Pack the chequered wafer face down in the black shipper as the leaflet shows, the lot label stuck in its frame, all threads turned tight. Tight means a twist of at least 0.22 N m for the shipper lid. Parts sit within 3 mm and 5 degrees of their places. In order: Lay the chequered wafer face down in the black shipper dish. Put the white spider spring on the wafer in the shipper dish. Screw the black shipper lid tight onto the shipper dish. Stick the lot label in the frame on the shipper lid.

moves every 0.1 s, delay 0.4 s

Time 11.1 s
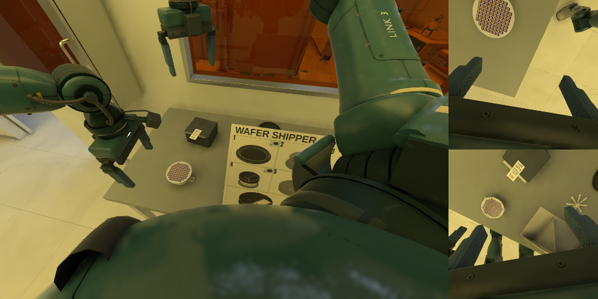C551 R479550363501600500582500557110e548506337 L445591308500600499501499400110e400511253 E466551

L510531516501486500500
L505517509
L501506503501498500500
L499500501
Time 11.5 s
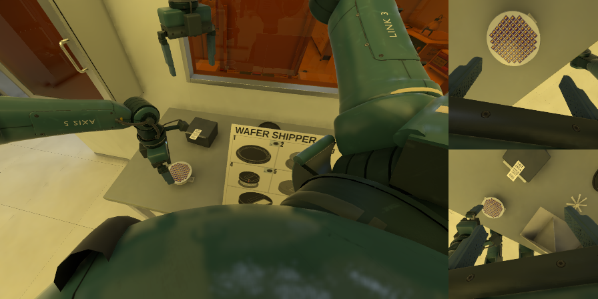C551 R479550363501600500582500557110e548506337 L454613320500600499541499409110e413525268 E466551

hold
L499501501
L498509502
L497517502
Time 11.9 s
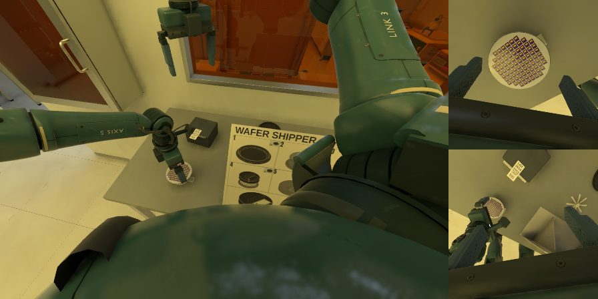C551 R479550363501600500582500557110e548506337 L457622325500600500552500415110e418532271 E466551

L498519502
L499517502
L500514500
L499510500
